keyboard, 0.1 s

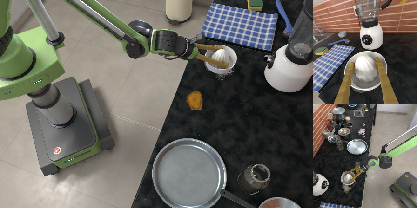R 210 809 652, 84 52 14, 16 -1 -99, 63. Camera 1768, -5 87 48, 100 6 0

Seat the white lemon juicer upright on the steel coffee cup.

> a2 f4 w6 x9
